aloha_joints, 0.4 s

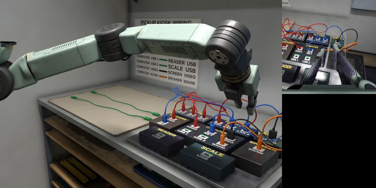R joints 31 108 97 64 116 101 -100, 682 -539 985, 70 13 -70, 18 -98 0, 22. Torso joints 615. Base. Camera 36 -839 1207, 65 71 -28, 74 -67 -1
[0.548, 1.876, 1.700, 1.112, 2.026, 1.766, -1.738, 0.18, 0.615, 0.000, 0.000, 0.000]

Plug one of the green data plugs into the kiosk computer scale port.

[0.508, 1.929, 1.586, 0.973, 1.863, 1.924, -1.754, 0.18, 0.615, 0.000, 0.000, 0.000]
